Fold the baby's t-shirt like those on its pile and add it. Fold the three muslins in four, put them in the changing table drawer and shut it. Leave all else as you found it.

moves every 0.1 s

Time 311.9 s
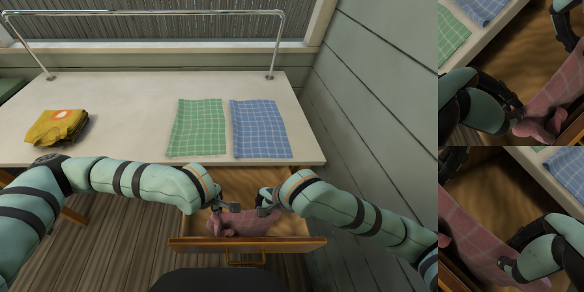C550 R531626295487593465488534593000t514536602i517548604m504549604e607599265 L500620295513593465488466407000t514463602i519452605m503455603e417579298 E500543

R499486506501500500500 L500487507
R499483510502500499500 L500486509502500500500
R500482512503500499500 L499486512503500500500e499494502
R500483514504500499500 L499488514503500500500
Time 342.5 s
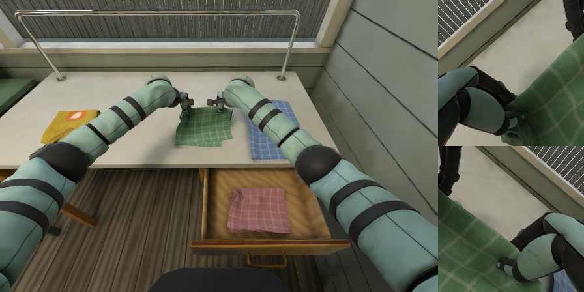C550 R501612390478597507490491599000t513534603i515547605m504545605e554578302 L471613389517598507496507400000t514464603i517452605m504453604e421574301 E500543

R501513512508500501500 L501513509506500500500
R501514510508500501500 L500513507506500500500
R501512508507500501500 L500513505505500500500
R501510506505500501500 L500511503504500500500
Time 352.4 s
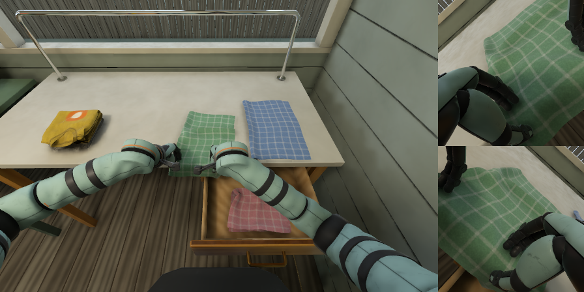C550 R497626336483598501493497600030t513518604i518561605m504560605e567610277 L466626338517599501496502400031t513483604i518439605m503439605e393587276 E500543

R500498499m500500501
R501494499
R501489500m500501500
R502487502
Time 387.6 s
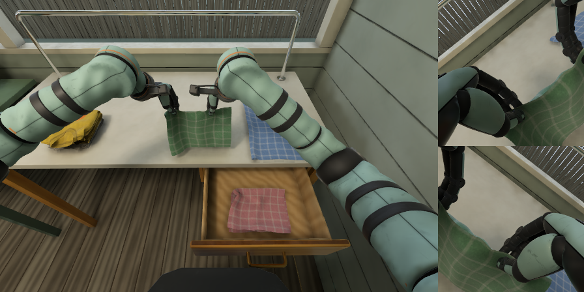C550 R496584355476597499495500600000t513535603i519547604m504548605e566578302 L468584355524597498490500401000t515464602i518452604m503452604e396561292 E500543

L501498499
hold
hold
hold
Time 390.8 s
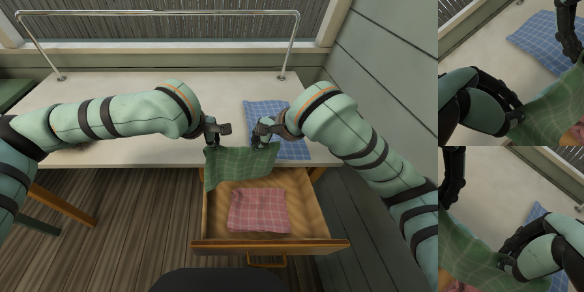C550 R527588324476596489495510599000t513535603i519547604m504548605e598584287 L500588324523597487490489401000t515464602i518452604m503452604e414557303 E500543

R520513484496500500500 L521512483496500500500
R518514484496500499500 L517514484497500501500
R514516485497500499500 L513516486497500500500
R511518487497500499500 L511518487497500500500
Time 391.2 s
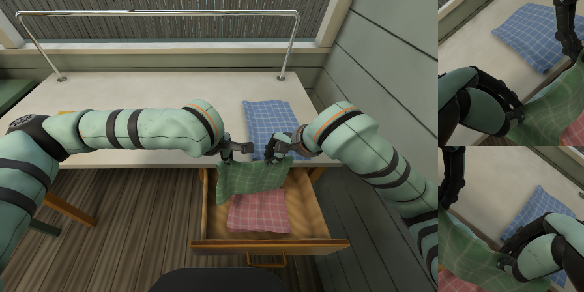C550 R535595317476596484495516599000t513535603i519547604m504548605e606588278 L508595317522596482490484402000t515464602i518452604m503452604e421560305 E500543

R508522488497500500500e502521478 L509523488497500500500
R507527489497500500500e498526475 L507526489497501500500
R506529489497500499500e498524474 L506528488497500500500
R506528489497499499500e498521474 L506528488497500500500
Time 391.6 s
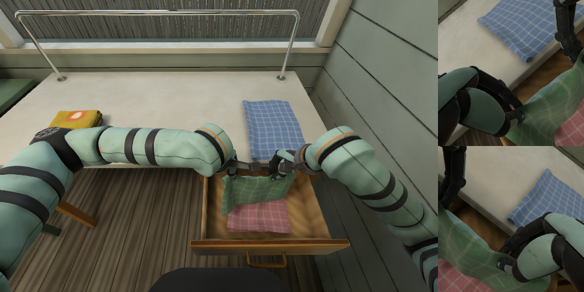C550 R539607312476595479495520598000t513535603i519547604m504548605e607598267 L511607312522595477490479403000t515464602i518452604m503452604e425568304 E500543

R506527487496500499500e499518474 L506527487497500500500
R506524486496500500500 L506525486496500500500
R507520482495500500500 L506520482495500501500
R507516478494500499500 L507516478494500501500
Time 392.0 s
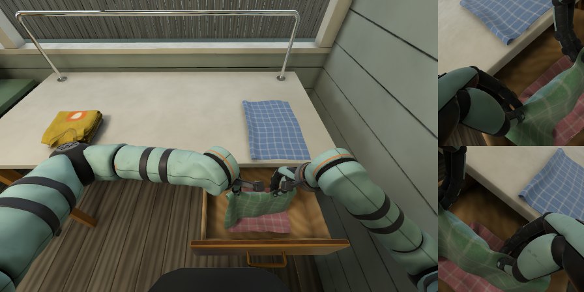C550 R541617307476594474495526597000t513535603i519547604m504548605e607604256 L514617307521594472490474404000t515464602i518452604m503452604e428576302 E500543

R509511476494500499500 L509511477494500500500
R511507476493500499500e511498482 L511507476494500500500
R514503478493500499500 L514503478494500501500
R516500482494500500500 L516500481494500501500
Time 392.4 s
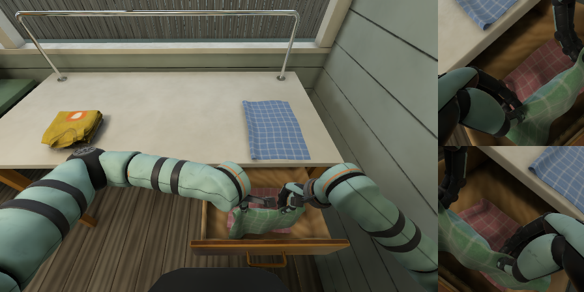C550 R547622296478591464496536593000t513535603i519547604m504548605e612603247 L520622296520591463490464407000t515464602i518452604m503452604e435579302 E500543

R515499486496500500500 L516499485495500500500
R512499490497500500500 L512499490497500500500
R506499494 L506499494
L501498498
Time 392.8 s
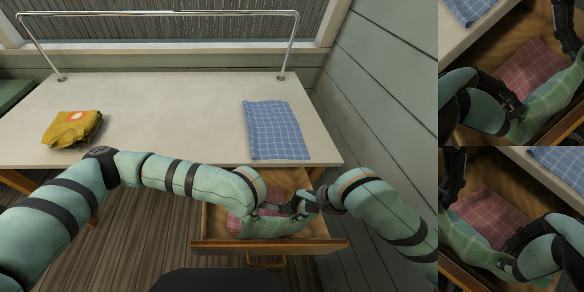C550 R552623291477589460495540591000t513535603i519547604m504548605e616600242 L525623291519589458491459409000t515464602i518452604m503452604e441579303 E500543

hold
hold
hold
hold
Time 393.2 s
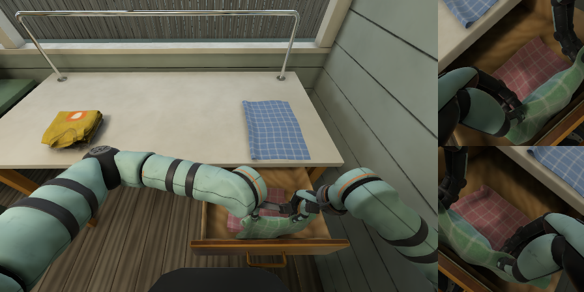C550 R552623291477589460495540591000t513535603i519547604m504548605e617600242 L525622291519589458490459409000t515464602i518452604m503452604e441579303 E500543

L499499499
R498499500 L498499499
hold
hold
hold
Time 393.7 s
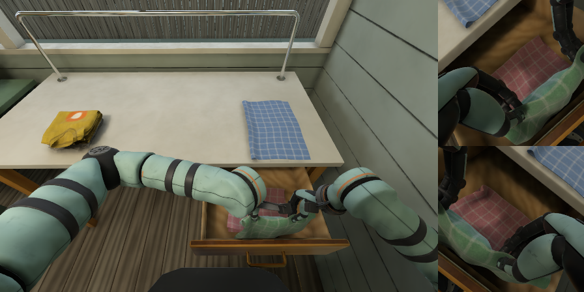C550 R552623292477589460495540591000t513535603i519547604m504548605e616600242 L525623291519589458490460409000t515464602i518452604m503452604e441579303 E500543

hold
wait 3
R500502501 L499502501
R501506503501500500500 L500506504501500500500
R501509506502500500500 L501510507502500500500e499511495
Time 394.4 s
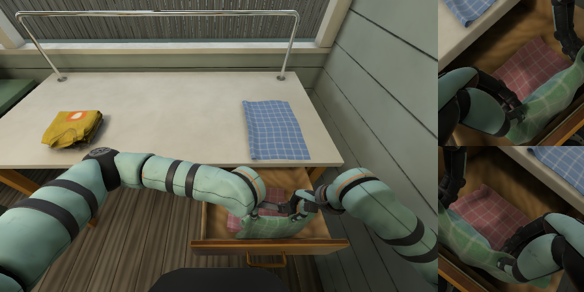C550 R552624292477589460495540591000t513535603i519547604m504548605e615601241 L525624292519589459491460409000t515463602i518452604m503452604e441580302 E500543

R500511509503500500500 L500512509503500499500
R500512512504500500500e486515495 L500512511503500499500
R500512513504500499500e485515495 L499512513504500500500
R499512514505500500500 L499512515505500500500
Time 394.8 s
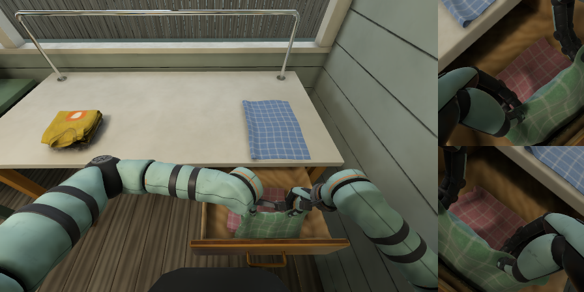C550 R553629297477590464495536593000t513535603i519547604m504548605e610607239 L526629297520590462490463408000t515463602i518452604m503452604e440584300 E500543

R499512515505500500500 L499512515505500499500
R499512515505500500500 L499512515505500499500
R499511516506500500500 L499512516505500499500
R499512515506500500500 L499512515505500499500
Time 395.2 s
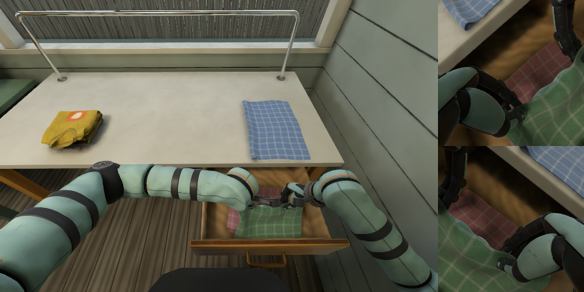C550 R553636305477593471495529596000t513535603i519547604m504548605e605611238 L526636305521593469490471405000t515464602i518452604m503452604e439587298 E500543

R499512514505500500500 L499512514506500499500
R499512514505500500500 L499513514506500499500
R499512514506500500500 L499513514505500499500
R500513514506500500500 L499513514505500500500
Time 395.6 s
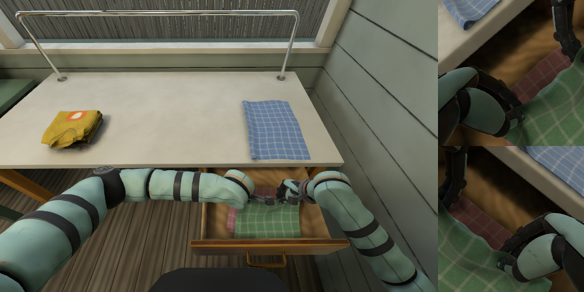C550 R553642311477594477495523597000t513535603i519547604m504548605e602613237 L526642312521595476489478403000t515464602i518452604m503452604e439590296 E500543

R500513514505500500500 L499513514506500500500
R499513514506500500500 L499512514506499499500
R499512514507501500500 L499512514506499499500
R499512514507501500500 L499513514506500499500
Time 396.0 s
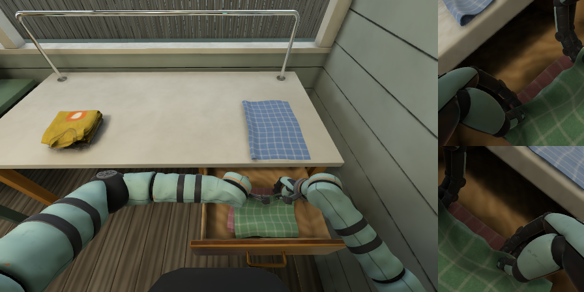C550 R553649319476596486495513599000t513535603i519547604m504548605e599615237 L526649319522596485490487401000t515464602i518452604m503452604e440592295 E500543

R499513514507500500500 L499513513507500499500
R500512513507500500500 L499512512507500499500
R500510511506500500500 L499511512507500499500
R499508508505500500500 L499508509505500499500
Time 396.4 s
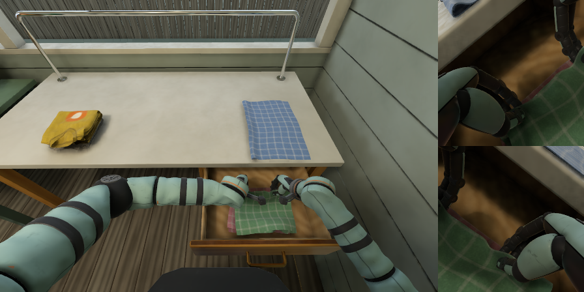C550 R553655326476597495495504600000t513535603i519547604m504548605e596616238 L526655326523597494489496401000t515464602i518452604m503452604e441594293 E500543

R499505506504500500500 L499505506504500499500
R499502503 L499502503
R499500501501500500500
hold
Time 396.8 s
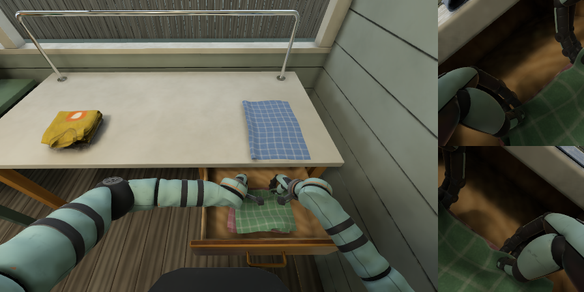C550 R553657328476597498495500600000t513535603i519547604m504548605e595617238 L526657328524597497489500401000t515464602i518452604m503452604e441595293 E500543

R500498499
Rt501515494
R499498499501500500500t501513495i498491497 L499499499501500500500
R499499500 L499499500i499509497
R499499501502500500500t501508497i499494498m500497499 L499498501502500500500t500493497i499507498m501502499
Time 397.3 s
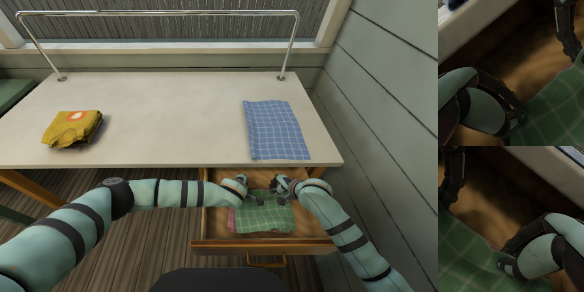C550 R553657328476597500495499600000t513535603i517547605m504548605e595617237 L525657328524597498489501401000t515464602i518452604m503452604e441595293 E500543

R500499502504500500500t500499500i500500499m500501500 L500498502504500499500t499503501i499500500m500497501
R500499502506500501500t500490501i501507501m500506501 L500498502506500499500t498511502i499494501m500494501e501500500
R499498503507500501500t500493501i500504501m500503501 L499498503506500499500t498511502m500495501
R499497504507500500500t500489501i500509501m500507500 L499498504507500499500t499513502i500491501m500492501
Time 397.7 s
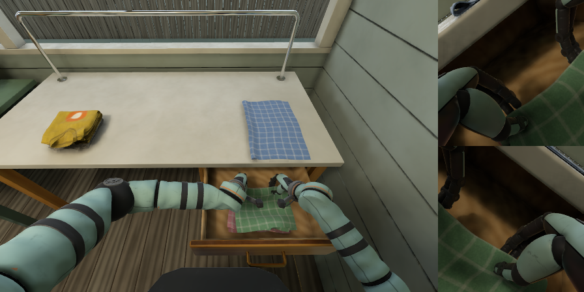C550 R553657330475596508495490599011t513528604i518552605m504552606e595617236 L526657330525597506489509401014t513473604i517447605m503447605e441595292 E500543

R499497505507500500500t500496500i500503500m500502500 L499498505508500499500t500505501i500497501m500497501
R499497505507501500500t500493500i500507500m500507500 L499497505507500500500t500506500i500495500m500495500
R499497503506500500500t500495500 L499497503505500500500t500504500
R500498501 L499497501503500499500m500497500
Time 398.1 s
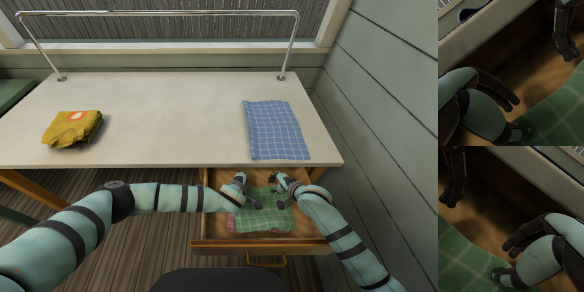C550 R553657332475595517495481598026t513520604i518559605m504559605e594618234 L526656332525596515489518402026t513480604i518441605m503441605e441597291 E500543

R500498500501500500500 L499498500
hold
hold
R499492495t500499500i500501500m500501500 L499492495t500501500i500499500m500499500
R499484491t500497500i500502500m500502500 L500485491t500503500i500497500m500498500
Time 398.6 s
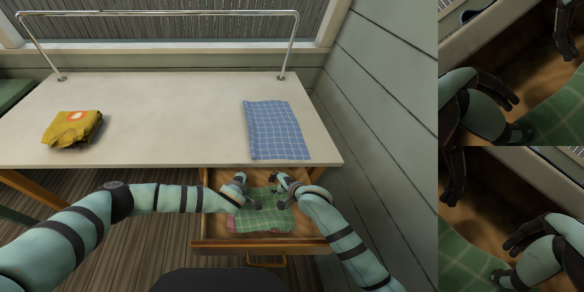C550 R553656332475595517495481598028t513519604i518560605m504560605e594618233 L526656332526595516489519402028t513481604i518441605m503440605e440597291 E500543

R499476488499500500500i500502500m500503500 L500478488499500500500m500497500e495496503
R499471486498500500500i500502500 L499471486e494494505
R499466485498500500500t500498500i500502500m500502500 L498466485498500501500t500502500i500498500m500498500e493494504
R498463485498500500500t500498500i500502500m500502500 L499463485497500501500t500503500i500498500m500498500e495494504
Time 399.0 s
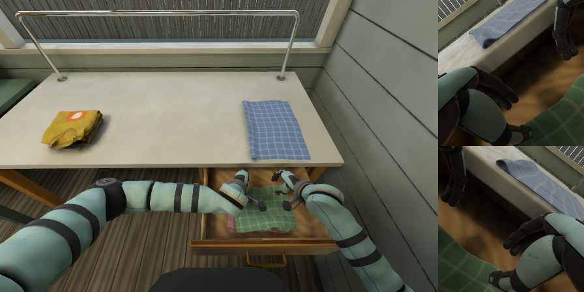C550 R553646327475596516495483598033t512517604i518562605m504562605e597617230 L525645327526596514489517402033t513484604i518438605m503437605e437595293 E500543

R498462487497500500500t500497500i500503500m500502500 L499461487497500500500i500497500m500498500e496493505
R498461490496500500500i500502500 L498461491497500500500t500502500m500498500e497492506
R496460498496500500500t500496500i500503500m500503500 L497460498496500501500t500503500i500497500m500497500e499488509
R496460507496500500500t500498500i500502500 L496460506496500501500e499484511
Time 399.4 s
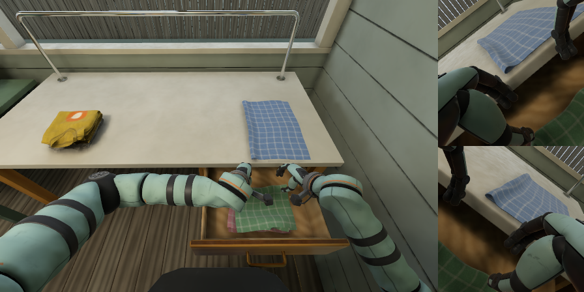C550 R552627323475596511495488599039t512513604i518565606m504565606e600615236 L525627323525596509489512401039t512487604i518434605m503435605e436591296 E500543

R495462515496500500500t500495500i500504500m500505500 L496463515497500500500t500505500i500496500m500496500e499481512
R495467522496500499500t501498500i500502500m500502500 L495468521497500500500t500502500i500498500m500498500e498479512
R494476527497500499500t501495500i500505500m500504500 L494476526497500500500t500504500i500496500m500496500
R493483530498500499500t500498500i500502500m500502500 L494484530497500500500t500502500i500498500m500498500
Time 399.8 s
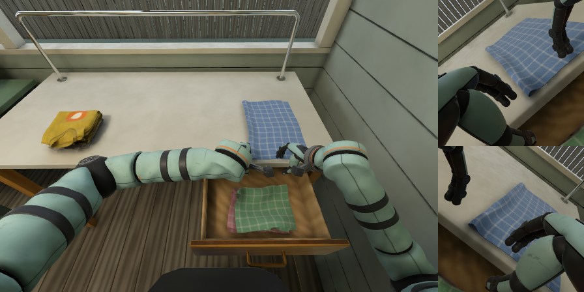C550 R550614330476597506495493600045t513510604i518568606m504569606e600610254 L523614330525597504489507401046t512490604i518432605m503431605e435583300 E500543

R493488534498501499500t500496500i500504500m500504500e487491538 L493489535498500500500t500504500i500496500m500496500
R493490538498501499500t500498500i500502500m500502500e483490537 L493490539498500500500t501502500i500498500m500498500
R493493540498501499500t500496500i500504500m500504500 L493493540t501504500i500496500m500496500
R494495540i500502500m500502500 L494495540500500500500t500502500i500498500m500498500
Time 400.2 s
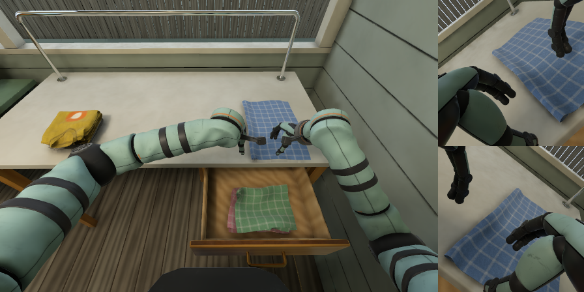C550 R547610348477597501496498600054t513506604i518573606m504573606e594605270 L520610348524597500489503401054t513494604i518427605m503427605e436576303 E500543

R495498539t500497500i500503500m500503500 L494498538t500503500i500497500m500497500
R495500538t500497500 L495499537
R495502537i500502500m500502500 L495502536t500503500i500498500m500498500
R495503537t500498500i500502500m500502500 L495503536i500498500m500498500
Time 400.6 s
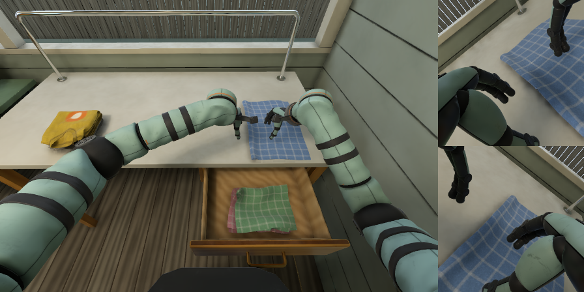C550 R546610363477597501497498600060t513503605i518575606m503575606e588599282 L519610363524597499489502401059t513496604i518425605m503425605e440573305 E500543

R496505535 L495505534t500502500
R497506532 L495506530
R497506525 L497506523
R497505517 L498505516
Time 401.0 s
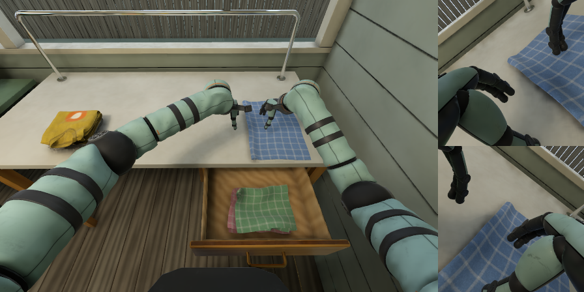C550 R544613379477597501496499600062t513502605i518577606m503577606e581593290 L517613379524597500489502401062t513498605i518423605m503423605e448570305 E500543

R498502508 L498502508
hold
hold
R500499499
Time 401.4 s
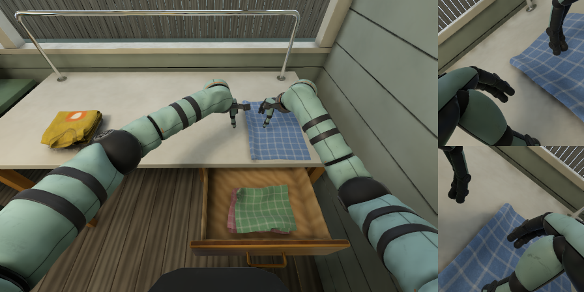C550 R544614382477597501497498600062t513502605i518577606m503577606e580592291 L517614381524597500489503401062t513498605i518423605m503423605e450569305 E500543

hold
B500499500
B500491500
B500476500
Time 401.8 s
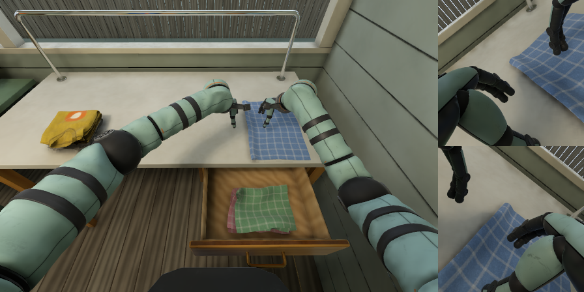C550 R544614382478597502497498600062t513502605i518577606m503577606e582592291 L517614381524597500489503401062t513498605i518423605m503423605e452569305 E500543

B499461501
B499454501
B499455500
B499464500
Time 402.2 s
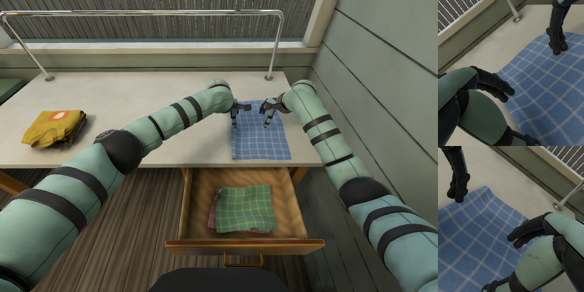C550 R544614382477597502497498600062t513502605i518577606m503577606e579592291 L516614381523597500489503401062t513498605i518423605m503423605e449569305 E500543

R493497499 B500481500
hold
hold
hold
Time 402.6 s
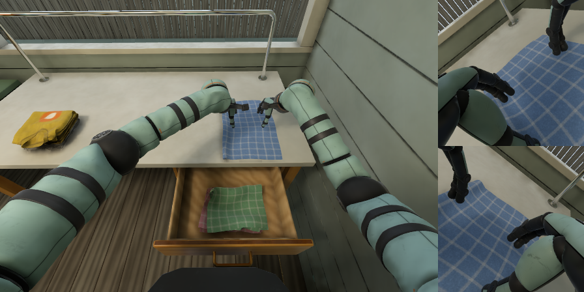C550 R543614382478597502497498600062t513502605i518577606m503577606e580592291 L516614382524597500489503401062t513498605i518423605m503423605e449570305 E500543

hold
hold
hold
hold
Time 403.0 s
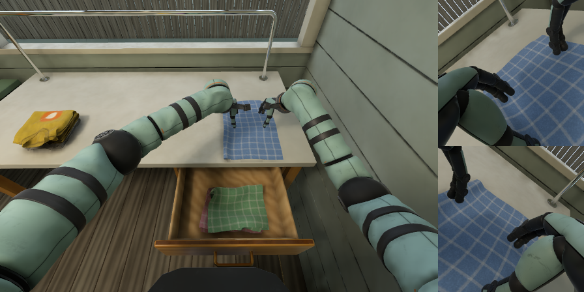C550 R543614382477597502497498600062t513502605i518577606m503577606e579592291 L516614381524597500489503401062t513498605i518423605m503423605e449569305 E500543

hold
hold
hold
R500500500 L499502501
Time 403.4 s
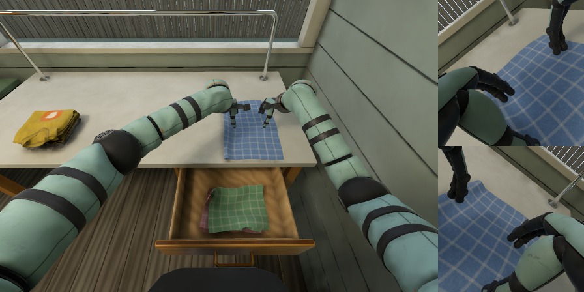C550 R544614382477597502497498600062t513502605i518577606m503577606e580592291 L517614381524597500489503401062t513498605i518423605m503423605e450569305 E500543

R498501503 L497506503
R496502505 L496511505
R496503505 L495515505
R497503504 L495517504
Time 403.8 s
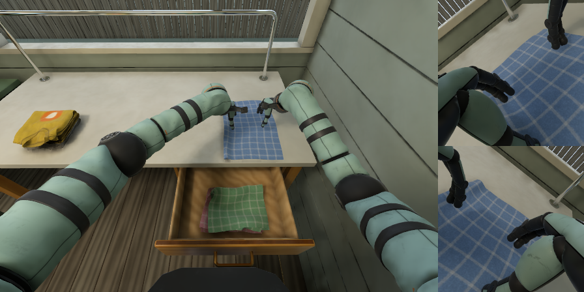C550 R543616384477597501497498600062t513502605i518577606m503577606e578591292 L515619384524597500489503401062t513498605i518423605m503423605e453571304 E500543

R497503503 L497517502
R498502502 L498514499
R499501501 L499510498
L499505498
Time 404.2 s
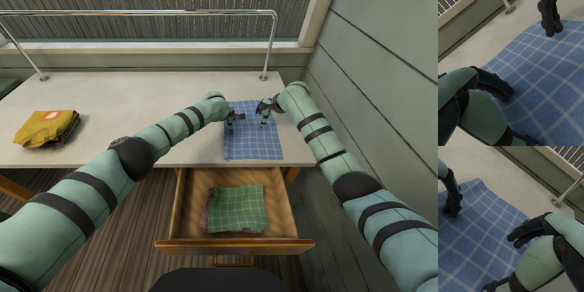C550 R542618386477597502497498600062t513502605i518577606m503577606e577590293 L515626385524597500489503401062t513499604i518423605m503424605e457572303 E500543

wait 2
Lm500499500
hold
Lm500499501
hold
